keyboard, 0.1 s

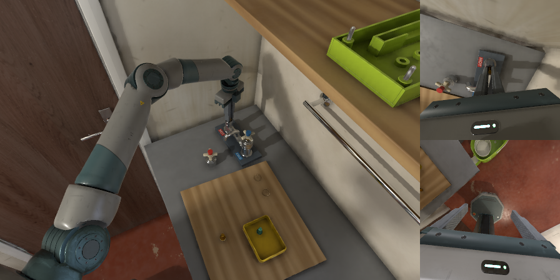R -136 629 -161, 0 100 0, -36 0 -93, 128. L 42 854 777, 0 100 0, 66 0 75, 11. Camera 956, -4 79 61, 100 5 0

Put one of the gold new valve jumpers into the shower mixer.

L> x11
